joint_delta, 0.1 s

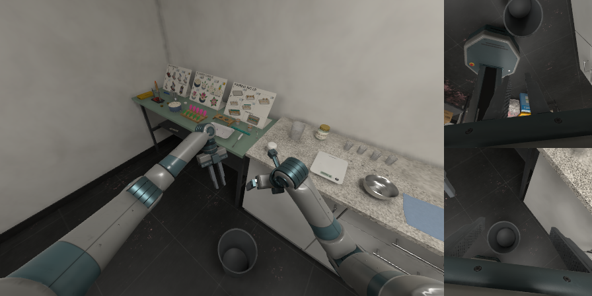R joints 20 25 -21 135 23 -115 36, 530 -230 1050, 46 1 -89, 2 -100 0, 128. L joints 55 0 -48 61 66 -112 75, 592 -45 1006, -42 -19 -88, 42 -91 0, 28. Torso joints 901. Base. Head -6 41. Camera 139 -10 1634, 75 -7 -66, -10 -100 0

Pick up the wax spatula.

R500500500499500501500500 L500499500498500501499500 B538550463
